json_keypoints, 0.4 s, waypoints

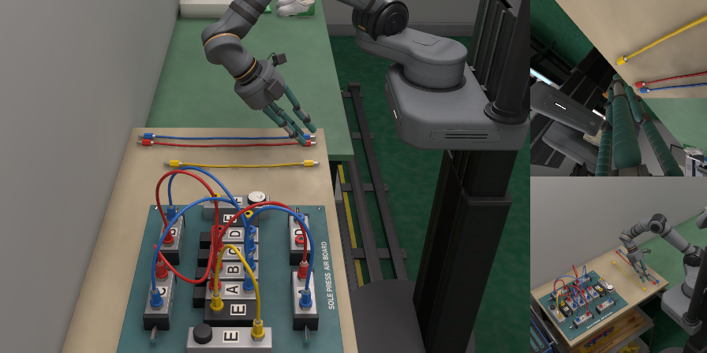R 362 83 80, -62 -7 -78, 78 9 -62, 28. Base. Camera 450 1322 853, 0 -81 -59, -100 -1 1
{"arm": {"points": [435.6, 91.3, 173.9, 342.9, 80.6, 94.7, 380.5, 85.1, 64.8]}, "base": [0.0, 0.0, 0.000]}

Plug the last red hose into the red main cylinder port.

{"arm": {"points": [466.9, 14.6, 126.8, 358.2, 19.8, 70.6, 388.3, 18.2, 32.9]}, "base": [0.0, 0.5, 0.000]}
